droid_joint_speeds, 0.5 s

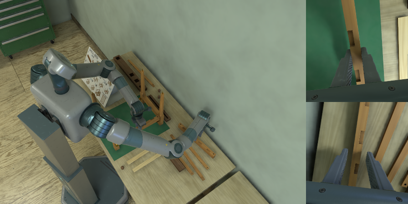R joints 38 43 -37 63 -127 83 103, 628 -521 826, 0 0 -100, -99 15 0, 42. L joints 66 -7 -107 92 -116 78 -91, 398 -169 860, 1 0 -100, -29 -96 0, 20. Torso joints 874. Base. Camera -289 -832 2448, 47 37 -80, 64 -77 2

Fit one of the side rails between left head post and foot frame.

[0.00, 0.00, 0.00, 0.00, 0.00, 0.00, 0.00, 0.68, -0.02, 0.00, -0.01, -0.03, 0.00, -0.02, -0.02, 0.99, 0.000, 0.000, 0.000, 0.000]
